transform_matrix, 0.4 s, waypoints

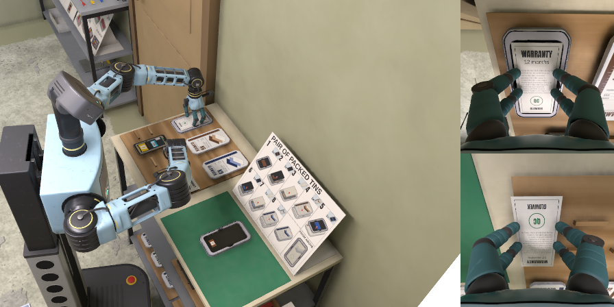R 361 158 30, 0 0 -100, -34 94 0, 53, tips 19 -34 131, 19 35 131, -19 35 131, -19 -34 131. L 480 541 29, 1 0 -100, 34 -94 0, 48, tips 19 31 131, 19 -33 131, -19 -33 131, -19 31 131. Base. Camera 247 -1001 1474, 18 66 -73, 98 -18 7
right matrix: -0.940 -0.340 0.001 0.361 -0.340 0.940 -0.003 0.158 0.000 -0.004 -1.000 0.030; gripper: 0.053; thumb: 0.019 -0.034 0.131; index: 0.019 0.035 0.131; middle: -0.019 0.035 0.131; ring: -0.019 -0.034 0.131
left matrix: 0.941 0.337 0.005 0.480 0.337 -0.941 -0.002 0.541 0.004 0.004 -1.000 0.029; gripper: 0.048; thumb: 0.019 0.031 0.131; index: 0.019 -0.033 0.131; middle: -0.019 -0.033 0.131; ring: -0.019 0.031 0.131
base: 0.000 0.000 0.000

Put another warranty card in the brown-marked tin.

right matrix: -0.940 -0.340 0.002 0.361 -0.340 0.940 -0.006 0.158 0.000 -0.006 -1.000 0.028; gripper: 0.044; thumb: 0.019 -0.032 0.131; index: 0.019 0.029 0.131; middle: -0.019 0.028 0.131
left gripper: 0.053; thumb: 0.019 0.035 0.131; index: 0.019 -0.035 0.131; middle: -0.019 -0.034 0.131; ring: -0.019 0.034 0.131
